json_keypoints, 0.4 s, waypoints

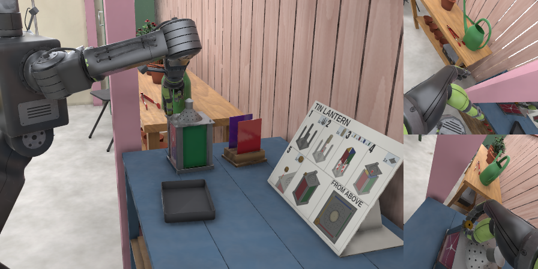R 487 -94 989, 0 0 -100, 55 83 0, 18, tips 16 30 124, 23 63 125, 6 63 125, -10 41 57, -22 41 52. L 328 324 1132, 31 -83 -46, -79 -49 37, 96, tips 15 12 123, 21 -106 124, 4 -106 125, -13 -107 122, -28 -104 102. Base. Camera -404 -1237 1427, 63 69 -34, 74 -67 0
{"right": {"points": [486.4, -93.5, 1109.5, 476.4, -109.3, 989.4, 497.2, -77.9, 989.5], "thumb": [15.7, 30.3, 123.8], "index": [23.5, 63.1, 124.9], "middle": [6.4, 62.9, 124.7], "ring": [-9.8, 41.4, 56.9], "little": [-21.6, 40.8, 51.8]}, "left": {"points": [290.7, 423.8, 1187.5, 281.8, 295.3, 1153.1, 373.2, 352.7, 1110.7], "thumb": [15.0, 12.0, 123.1], "index": [21.1, -105.6, 124.2], "middle": [4.0, -106.2, 125.3], "ring": [-12.6, -106.9, 121.5], "little": [-28.2, -104.4, 102.2]}, "base": [0.0, 0.0, 0.000]}

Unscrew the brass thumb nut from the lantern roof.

{"right": {"points": [486.4, -93.1, 1109.4, 487.6, -105.5, 989.5, 487.3, -82.5, 989.3], "thumb": [14.8, 41.3, 120.8], "index": [22.5, 57.3, 123.2], "middle": [6.3, 57.8, 122.9], "ring": [-10.7, 42.8, 55.6], "little": [-20.7, 39.6, 52.8]}, "left": {"points": [290.7, 423.9, 1187.5, 281.8, 295.5, 1152.9, 373.3, 352.9, 1110.7]}, "base": [0.6, -0.1, 0.001]}
